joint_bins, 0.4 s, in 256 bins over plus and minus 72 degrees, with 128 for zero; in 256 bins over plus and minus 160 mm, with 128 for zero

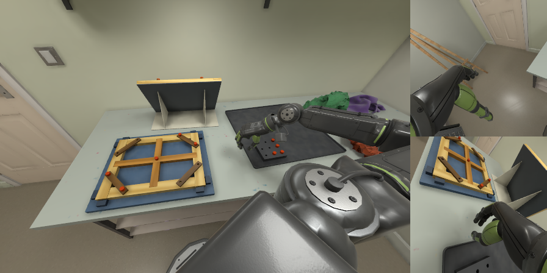R joints 83 117 -96 123 105 -45 -33, 282 -435 92, 0 0 -100, 87 49 0, 19, tips 15 29 124, 24 64 125, 6 64 125, -10 40 66, -22 39 60. L joints 35 114 10 113 99 -100 52, 296 449 422, 0 0 -100, -82 -57 0, 96, tips 15 12 123, 21 -106 124, 4 -106 125, -13 -107 122, -28 -104 102. Torso joints 379. Base. Head -38 45. Camera 82 -51 550, 55 -44 -71, -62 -78 0

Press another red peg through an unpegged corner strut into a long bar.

134 141 123 108 148 113 90 52 128 128 128 128 128 128 128 128 128 128 128 128 128 128 128 127 129 129 127 129 128 128 255 128 128 128 128 128 128 128 128 128 128 128 128 128 128 128 126 128 128 128 128 128
